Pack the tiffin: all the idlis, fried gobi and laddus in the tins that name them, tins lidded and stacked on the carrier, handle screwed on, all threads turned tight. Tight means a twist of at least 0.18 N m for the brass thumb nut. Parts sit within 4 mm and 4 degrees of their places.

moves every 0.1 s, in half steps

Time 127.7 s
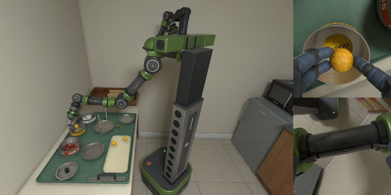C528 R563542595501600500434501575126t500425646i512574647m488574647e532567627 L364691479500600500445500416029t500524645i512478647m488477647e461636491

L504558501
L504550501
L502540500
L502532500
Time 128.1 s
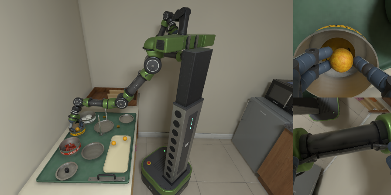C528 R562542595501600500434501575126t500425646i512574647m488574647e532567627 L365700479500600500445500417029t500524645i512478647m488477647e461636491

L502520500
hold
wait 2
L504498499
hold
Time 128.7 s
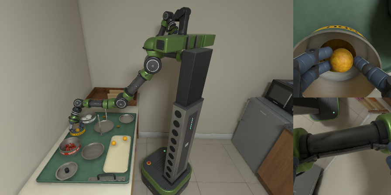C528 R563542595501600500434501575126t500425646i512574647m488574647e532567627 L364702479500600500445500417029t500524645i512478647m488477647e461635491

Lt500498500i500502500
Lt500499500i500501500m500501500
Lt500501500i500499500m500499500
Lt500502500i500498500m500497500
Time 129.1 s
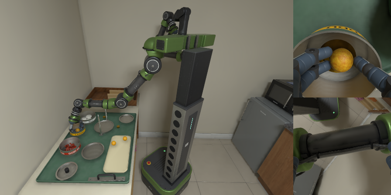C528 R563542595501600500434501575126t500425646i512574647m488574647e532567627 L365702479500600500445500417031t500525646i512477647m488477647e461635491

L502492500t500503500i500497500m500497500
L502474500
L506452499i500498500m500498500
L523432489500498500500m500499500
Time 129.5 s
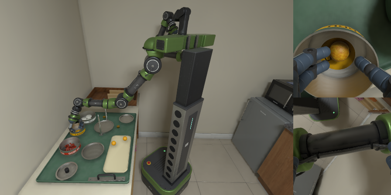C528 R562542595501600500434501575126t500425646i512574647m488574647e532567627 L365699479500600500445500417036t500527646i512474647m488474647e461636491

L543424476
L577438453500496500500
L604460436500494500500
L625480423
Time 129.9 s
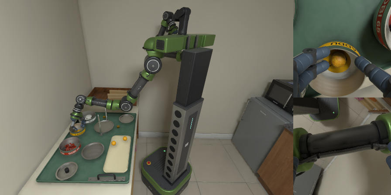C528 R563542595501600500434501575126t500425646i512574647m488574647e532567627 L375690472499600500447500416036t500527646i512474647m488474647e469641489

L635490420500494500500
L641494421500494500500
L644496426500492498500
L649498436500492498500
